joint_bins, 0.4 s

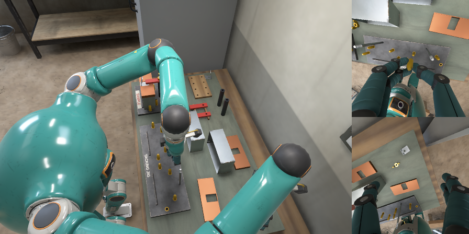R joints 127 56 -75 62 -78 105 -37, 613 -206 198, 0 0 -100, -27 -96 0, 126, tips 0 -75 146, 12 74 147, -12 74 147. L joints 139 36 -76 96 -63 101 11, 389 -31 182, -1 14 -99, 16 -98 -14, 1, tips 0 10 145, 12 -11 147, -12 -4 145. Torso joints 387. Base. Camera 350 -397 854, 8 61 -79, 99 -11 1

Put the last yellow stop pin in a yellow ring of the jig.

128 128 128 128 128 128 128 255 128 128 128 128 128 128 128 128 128 131 70 126 94 113 117 102 0 128 127 128 128 128 128 128 128 128 128 128 128 128
